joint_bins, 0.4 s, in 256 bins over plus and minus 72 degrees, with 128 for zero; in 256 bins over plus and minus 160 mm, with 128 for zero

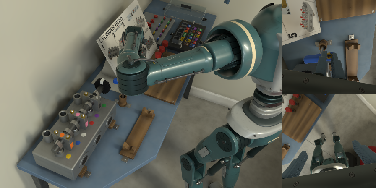R joints 120 32 -87 112 -59 97 -97, 342 -86 416, 0 0 -100, 0 -100 0, 110. L joints 37 87 -51 119 81 -79 141, 337 398 152, 0 0 -100, -95 -32 0, 12. Torso joints 475. Base. Camera -415 815 942, 59 -37 -72, -47 -88 7

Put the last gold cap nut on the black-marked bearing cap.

128 128 128 128 128 128 128 255 126 150 125 120 144 140 132 1 128 128 128 128
